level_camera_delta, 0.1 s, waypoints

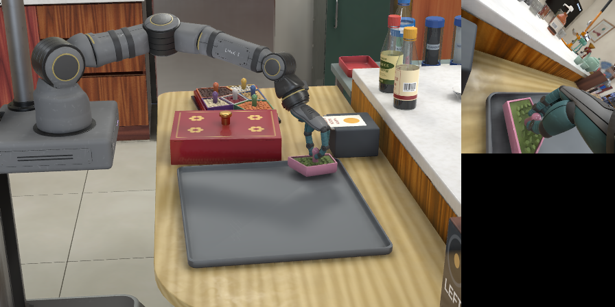R 187 686 1638, 0 100 0, 70 0 -71, 6, tips 12 29 105, 20 47 106, 5 49 105. Base. Camera 745, -1 39 92, 100 1 0

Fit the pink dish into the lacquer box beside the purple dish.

R498455509500499500494t502511496i498493498m500496498 B500500500
